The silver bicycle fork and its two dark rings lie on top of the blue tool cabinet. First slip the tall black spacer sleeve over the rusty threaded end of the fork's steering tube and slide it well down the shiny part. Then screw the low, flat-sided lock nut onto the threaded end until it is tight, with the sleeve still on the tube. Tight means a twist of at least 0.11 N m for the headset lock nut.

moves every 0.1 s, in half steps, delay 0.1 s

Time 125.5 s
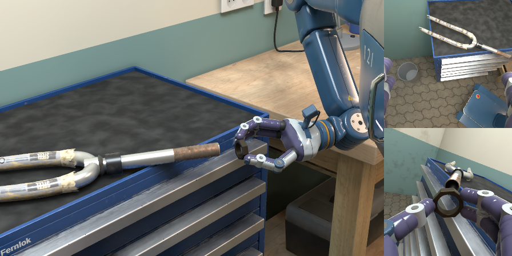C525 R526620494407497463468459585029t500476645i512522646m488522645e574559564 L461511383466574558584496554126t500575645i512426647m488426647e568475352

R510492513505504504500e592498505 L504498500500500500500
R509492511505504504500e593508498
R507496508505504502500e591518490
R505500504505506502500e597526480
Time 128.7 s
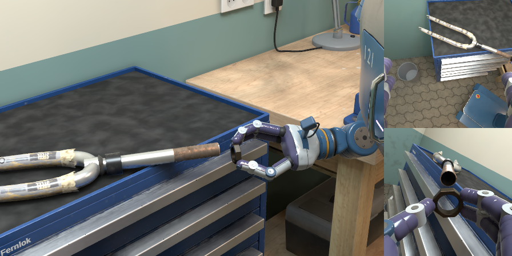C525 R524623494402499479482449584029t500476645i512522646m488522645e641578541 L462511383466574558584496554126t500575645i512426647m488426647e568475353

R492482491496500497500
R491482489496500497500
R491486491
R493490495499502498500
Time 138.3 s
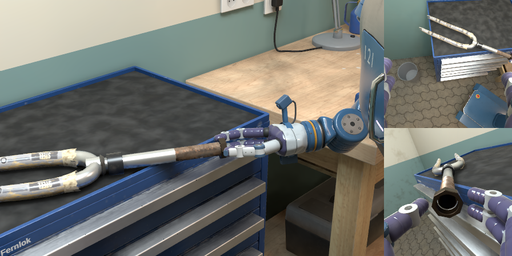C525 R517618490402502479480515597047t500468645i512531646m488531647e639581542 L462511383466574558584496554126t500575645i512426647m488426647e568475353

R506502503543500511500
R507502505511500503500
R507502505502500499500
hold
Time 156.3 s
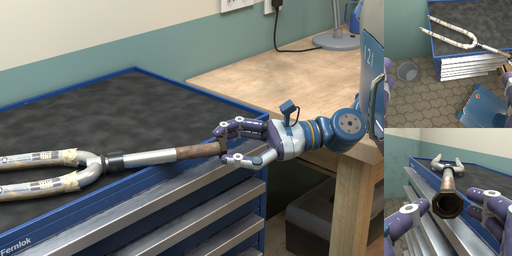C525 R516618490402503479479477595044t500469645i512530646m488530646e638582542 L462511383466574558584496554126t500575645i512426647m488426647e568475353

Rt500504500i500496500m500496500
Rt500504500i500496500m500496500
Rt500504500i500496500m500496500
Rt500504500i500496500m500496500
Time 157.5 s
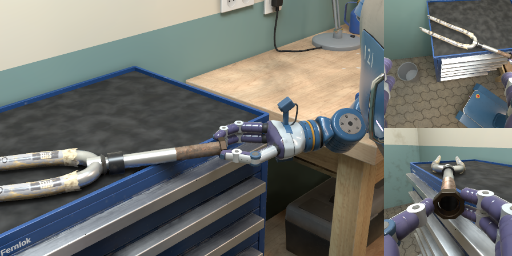C525 R516618490402503479479502598029t500477645i512523646m488523646e638582542 L462511383466574558584496554126t500575645i512426647m488426647e568475353

R507498505393504477500
R506500503391504477500t500520492
R506500503392502478500
R506500503391502477500
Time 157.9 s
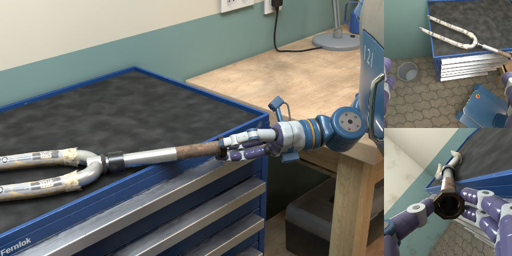C525 R516618490402503479489576564028t500477645i512523646m488523646e638582543 L462511383466574558584496554126t500575645i512426647m488426647e568475353

R507502505391504477500
R507500505391504477500
R506500503393504477500
R506500503391504477500
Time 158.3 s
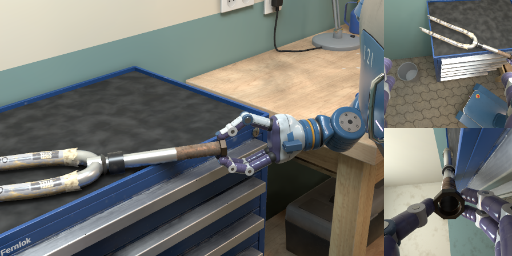C525 R516618490402503479506599486028t500477645i512523646m488523646e638581543 L462511383466574558584496554126t500575645i512426647m488426647e568475353

R507500505393504477500
R506502506393502477500
R506502506391504477500
R506500503389504478500
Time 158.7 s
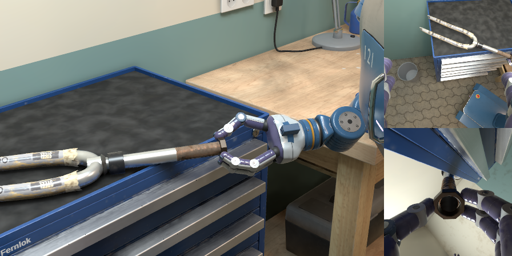C525 R516618490402503479519556419028t500477645i512523646m488522646e637581543 L462511383466574558584496554126t500575645i512426647m488426647e568475353

R506500503389504478500
R506502503392504476500
R507502505390504475500
R506500506391504477500
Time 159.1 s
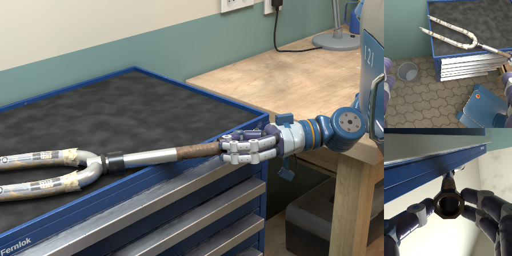C525 R516618490402503479519473406028t500477645i512523646m488522646e638582542 L462511383466574558584496554126t500575645i512426647m488426647e568475353

R506500506392504478500
R506500503392504478500
R506502503391504477500
R506502503391502477500
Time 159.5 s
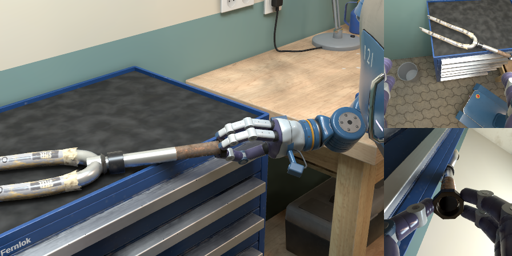C525 R516618490402502480507410457028t500477645i512522646m488522646e638582542 L462511383466574558584496554126t500575645i512426647m488426647e568475353

R507502505391502477500
R507504505392504476500
R506506503400504478500t500516494i500488496m500488496
R506504503436502488500t500506498i500496499m500496499
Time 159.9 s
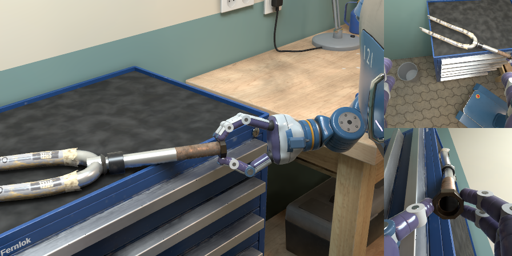C525 R516618490402503479489408537028t500476645i512522646m488522646e638582542 L461511383466574558584496554126t500575645i512426647m488426647e568475353

R506502503479500496500t500499500i500501500m500501500
Rt500497500i500503500m500503500
Rt500496500i500505500m500505500
Rt500494500i500507500m500507500
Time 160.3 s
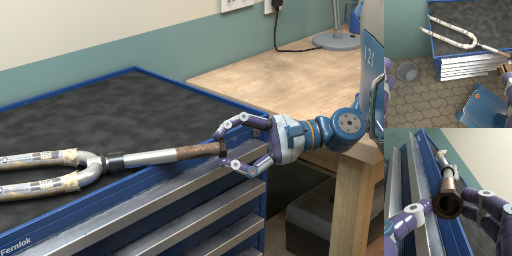C525 R516618490402503479486417554034t500473645i512524646m488524646e638582542 L462511383466574558584496554126t500575645i512426647m488426647e568475353

hold
Rt500498500i500503500
R507502505508500502500m500501500
R507504505547500510500
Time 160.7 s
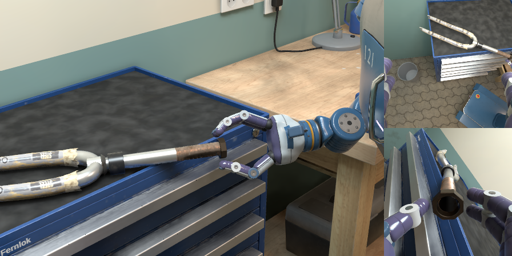C525 R516618490402503479486416553044t500469645i512530646m488530646e638582542 L462511383466574558584496554126t500575645i512426647m488426647e568475353

R506504506589500519500
R507502505607498523500
R506502503608496522500
R506502503609498523500
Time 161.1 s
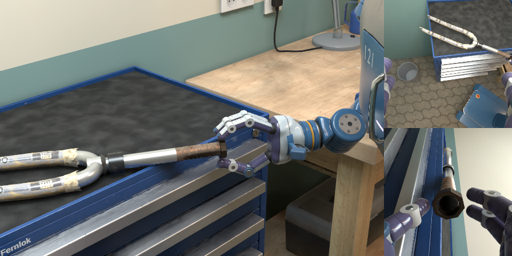C525 R516618490402503479499400491044t500469645i512530646m488530646e639583541 L462511383466574558584496554126t500575645i512426647m488426647e568475353

R506502506609498523500
R507502505612498524500
R506502503612498524500
R507502505611498522500
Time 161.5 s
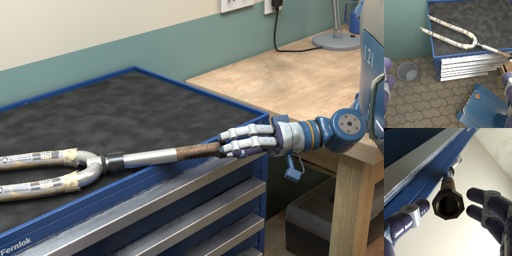C525 R516618490402502479516441421044t500469645i512530646m488530646e639583541 L462511383466574558584496554126t500575645i512426647m488426647e568475353

R507502505608498522500
R507504505612498524500
R506502506609498523500
R506502503609498523500
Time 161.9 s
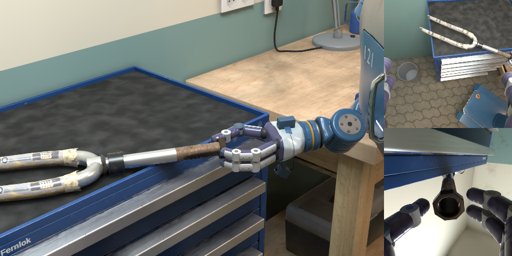C525 R516618490402502479521521404044t500469645i512530646m488530646e639583541 L462511383466574558584496554126t500575645i512426647m488426647e568475353

R506502503611498522500
R507502505609498523500
R507502505609496523500
R506504506609498523500
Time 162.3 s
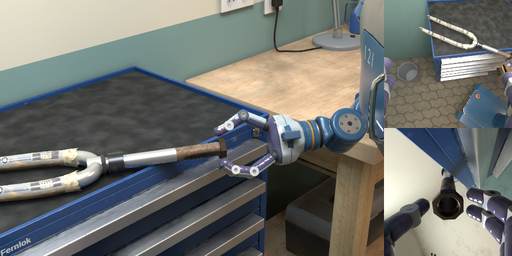C525 R516618490402502479512587453044t500469645i512530646m488530646e639583541 L462511383466574558584496554126t500575645i512426647m488426647e568475353

R505502504609498523500
R506502503609498523500
R507502505609498523500
R507502505612498524500
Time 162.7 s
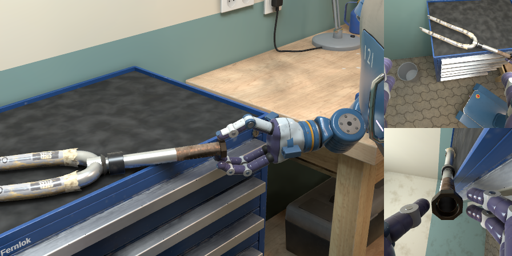C525 R516618490402503479495594533044t500469645i512530646m488530646e639583541 L462511383466574558584496554126t500575645i512426647m488426647e568475353

R506502503612498524500
R507502505609498523500
R507502505611498522500
R506502503609496523500
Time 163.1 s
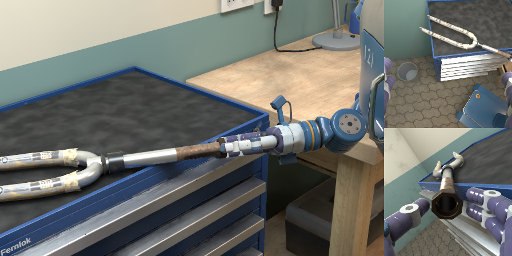C525 R516618490402503479482536591044t500469645i512530646m488530646e639583541 L462511383466574558584496554126t500575645i512426647m488426647e568475353

R505502504600496522500
R506502506562500513500
hold
R506502503504500500500
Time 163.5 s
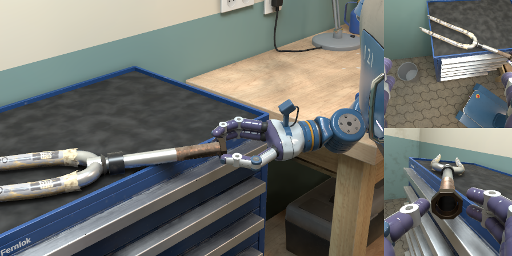C525 R516618490402502479479477595044t500469645i512530646m488530646e639583541 L462511383466574558584496554126t500575645i512426647m488426647e568475353

hold
R507502505
hold
hold
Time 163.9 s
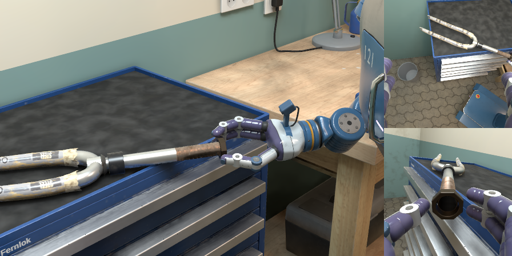C525 R516618490402503479479477595044t500469645i512530646m488530646e638582542 L462511383466574558584496554126t500575645i512426647m488426647e568475353

hold
hold
hold
hold
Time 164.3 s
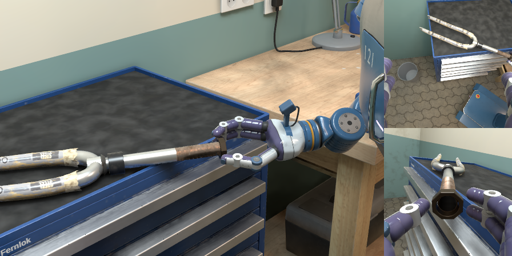C525 R516618490402503479479477595044t500469645i512530646m488530646e638582542 L462511383466574558584496554126t500575645i512426647m488426647e568475353

hold
hold
hold
hold
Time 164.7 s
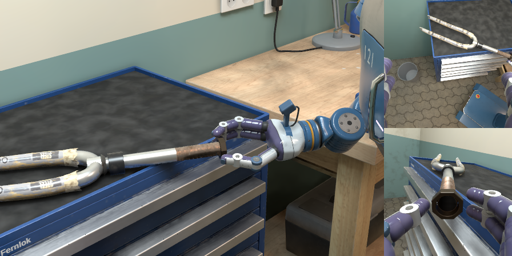C525 R516618490402503479479477595044t500469645i512530646m488530646e638582542 L462511383466574558584496554126t500575645i512426647m488426647e568475353

Rt500504500i500496500m500495500
hold
Rt500504500
Rt500504500i500496500m500496500
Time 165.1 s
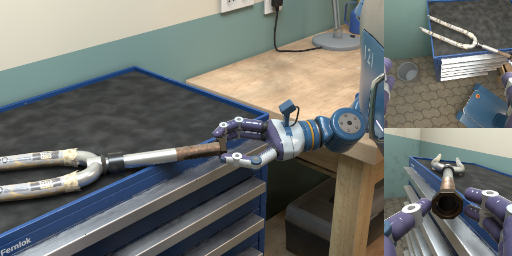C525 R516618490402503479479477595037t500472645i512527646m488526646e638582542 L462511383466574558584496554126t500575645i512426647m488426647e568475353

Rt500504500i500496500m500496500
Rt500499500m500496500
Ri500496500m500499500
Rt500504499i500499500m500498499
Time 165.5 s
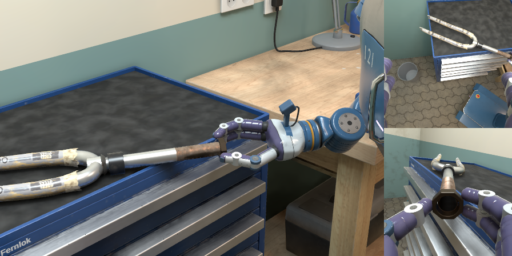C525 R516618490402503479479477595033t500473645i512524646m488523647e638582542 L462511383466574558584496554126t500575645i512426647m488426647e568475353

Rt500513497i500493498m500492498
Rt500520494i500487496m500486496
R506502503493502499500t500515495i500489497m500489497
R507500505454502491500t500515495i500488497m500488497
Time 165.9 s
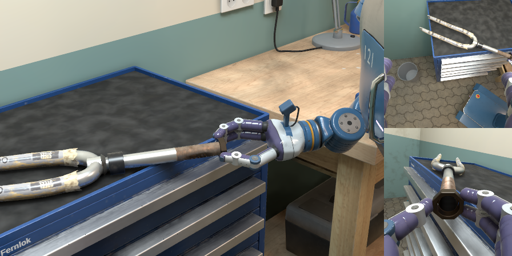C525 R516618490402503479479478595029t500476645i512522646m488522646e638582542 L462511383466574558584496554126t500575645i512426647m488426647e568475353

R507496505414502482500t500515495
R506498506395504476500t500517494i500487496m500486496
R506498506391504477500t500519493i500486495m500484495
R506500503389504478500t500521492i500484495m500483494
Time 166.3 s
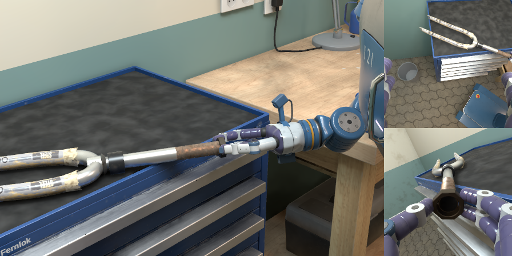C525 R516618490402503479482542589029t500476645i512522646m488522646e638582542 L462511383466574558584496554126t500575645i512426647m488426647e568475353

R506500503391504477500t500520492
R506500503391504477500
R507502505392504478500
R507502505389504478500
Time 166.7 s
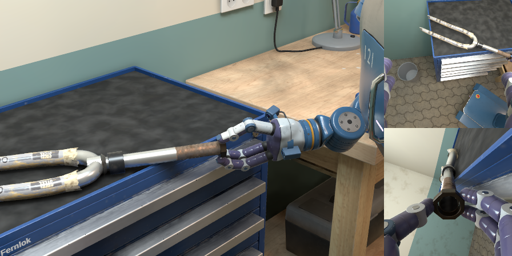C525 R516618490402503479497596528028t500477645i512522646m488522646e638582542 L462511383466574558584496554126t500575645i512426647m488426647e568475353

R506500503391502477500
R506500503391502477500
R506500506393504477500
R506500506391504477500
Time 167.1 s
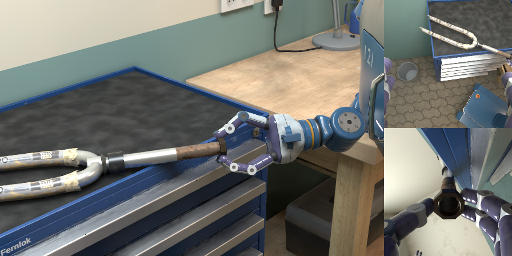C525 R516618490402503479513584448028t500477645i512523646m488522646e638582542 L462511383466574558584496554126t500575645i512426647m488426647e568475353

R506500503391504477500
R506502503391504477500
R507500505393504477500
R507502505393504477500
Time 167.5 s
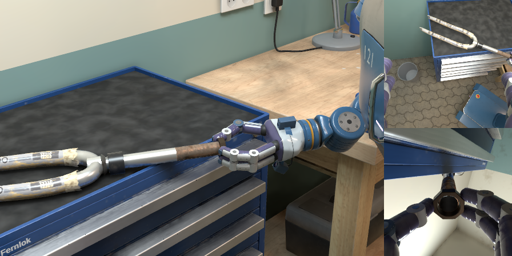C525 R516618490402503479521516403028t500477645i512523646m488522646e638582542 L462511383466574558584496554126t500575645i512426647m488426647e568475353

R507502505391504477500
R507500505389504478500
R507500505391504477500
R507502505391504477500
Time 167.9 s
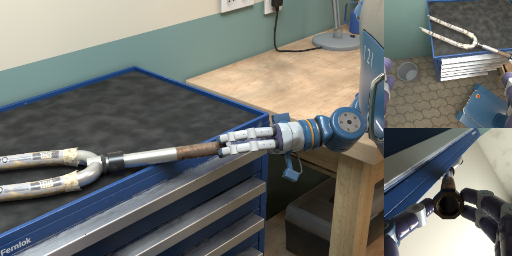C525 R516618490402503479514435425028t500477645i512522646m488522646e638582542 L462511383466574558584496554126t500575645i512426647m488426647e568475353

R506502503391504477500
R506500503393504477500
R507500505393502477500
R506504506391502477500
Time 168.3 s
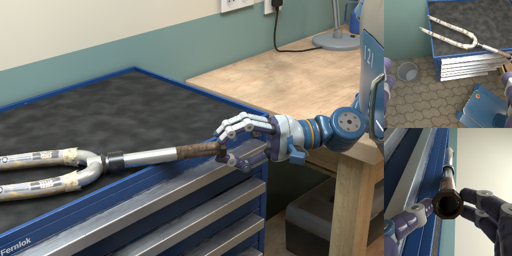C525 R516618490402503479498400497028t500476645i512522646m488521646e638583542 L462511383466574558584496554126t500575645i512426647m488426647e568475353

R505508504398504477500t500516494i500488496m500488496
R506506503438504487500t500505499i500496499m500496499
R508502502479502496500t500499500i500501500m500501500
R506502503497500499500t500497500i500503500m500503500
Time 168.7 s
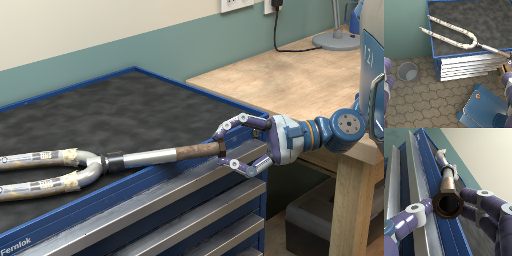C525 R515618490402502479487416553030t500475645i512522646m488522646e639583540 L462511383466574558584496554126t500575645i512426647m488426647e568475353

Rt500495500i500505500m500505500
R506504506t500494500i500508500m500507500
Rt500496500i500506500
Ri500503500
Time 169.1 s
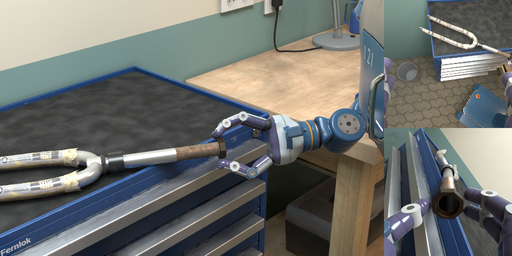C525 R515618490402502479486417554041t500470645i512528646m488528646e639583541 L462511383466574558584496554126t500575645i512426647m488426647e568475353

R507502505508500502500m500501500
R507502505547500510500
R506504503588498517500
R506502503607498523500
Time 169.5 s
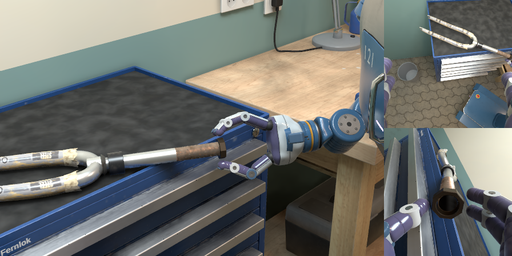C525 R515618490402502479491406532044t500469645i512530646m488530646e639583541 L462511383466574558584496554126t500575645i512426647m488426647e568475353

R507502505609498523500
R507502505611498522500
R506502503608498522500
R505502504609498523500
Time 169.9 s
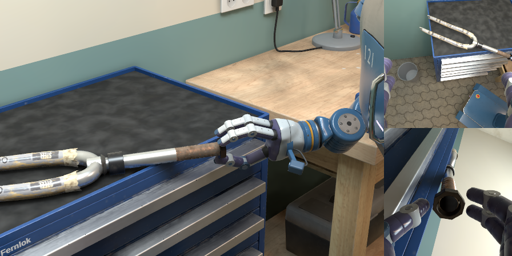C525 R515618490402503479508413452044t500469645i512530646m488530646e639583541 L462511383466574558584496554126t500575645i512426647m488426647e568475353

R507502505609498523500
R507502505609498523500
R507502505609498523500
R507504505611498522500
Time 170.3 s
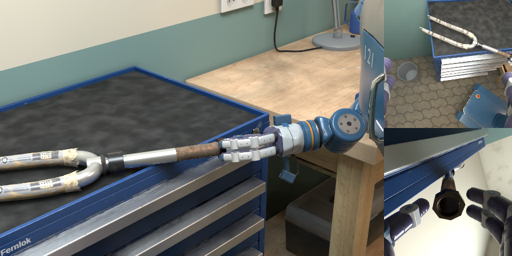C525 R515618490402502479520479404044t500469645i512530646m488530646e639583541 L462511383466574558584496554126t500575645i512426647m488426647e568475353

R507504505611498522500
R506502503612498524500
R505502504609498523500
R506502506608498522500
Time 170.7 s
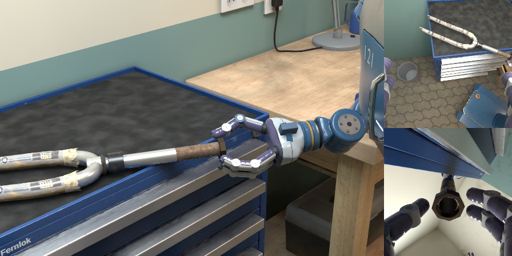C525 R515618490402502479518560422044t500469645i512530646m488530646e639583540 L462511383466574558584496554126t500575645i512426647m488426647e568475353

R507502505609498523500
R507502505612496524500
R507502505609498523500
R506502503609498523500
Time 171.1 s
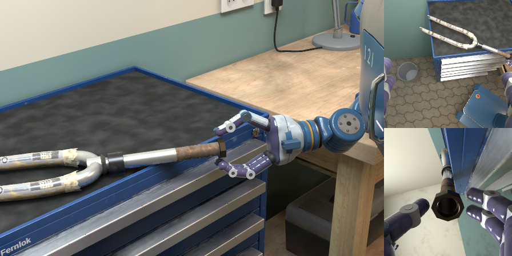C525 R515618490402503479504600492044t500469645i512530646m488530646e638583541 L462511383466574558584496554126t500575645i512426647m488426647e568475353

R506502503612498524500
R506502503611498522500
R506502506611498522500
R506502506609496523500
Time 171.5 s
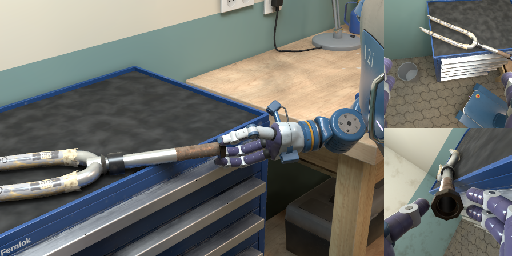C525 R515618490402503479488572569044t500469645i512530646m488530646e639583540 L462511383466574558584496554126t500575645i512426647m488426647e568475353

R507504505609496523500
R507504505609498523500
R507502505604498522500
R506500503563498515500
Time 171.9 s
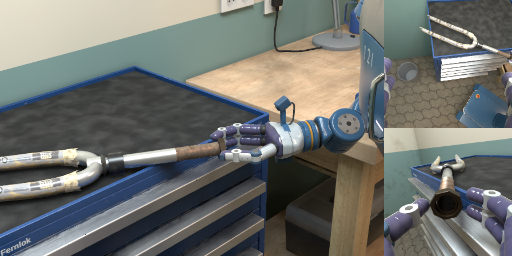C525 R515619490402503479479496598044t500469645i512530646m488530646e639583541 L462511383466574558584496554126t500575645i512426647m488426647e568475353

R506502503524500505500
hold
hold
R507502505492500498500
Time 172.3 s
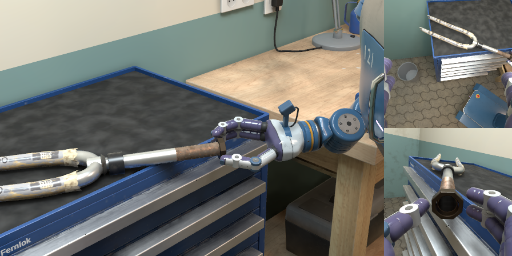C525 R515618490402503479479477595044t500469645i512530646m488530646e639583541 L462511383466574558584496554126t500575645i512426647m488426647e568475353

R507502505485500497500t500504500i500495500m500495500
R506502503489500497500
Rt500504500
Rt500504500i500495500m500496500
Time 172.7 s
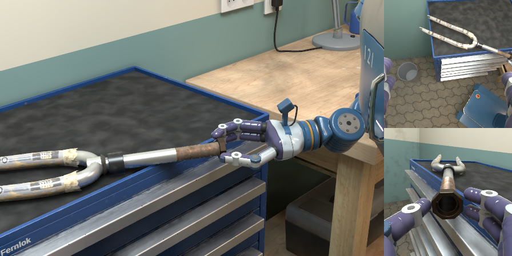C525 R515618490402503479478484596037t500472645i512526646m488526646e638583541 L462511383466574558584496554126t500575645i512426647m488426647e568475353

Rt500504500i500495500m500496500
Rt500504500m500496500
Rt500500501i500499500m500501500
Rt500508498i500494499m500495499
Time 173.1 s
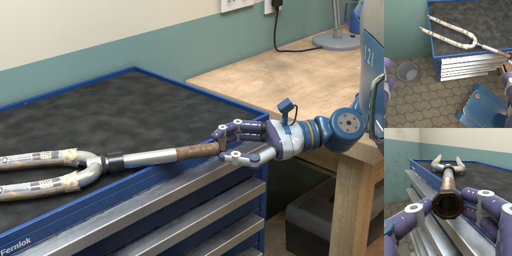C525 R515618490402503479479484596032t500474646i512524647m488523647e638583542 L462511383466574558584496554126t500575645i512426647m488426647e568475353

Rt500516494i500488496m500489496
Rt500522491i500483494m500483494
R507502505493502499500m500485495
R508500507454502491500t500521492i500483494m500484495
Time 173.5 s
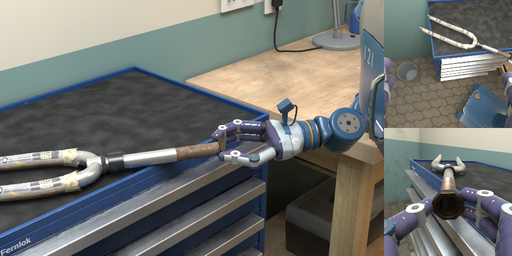C525 R515618490402503479479485597029t500476645i512522646m488522646e638583541 L462511383466574558584496554126t500575645i512426647m488426647e568475353

R508498507414504482500
R507498505398504477500
R506498503393504477500
R506500503392504478500
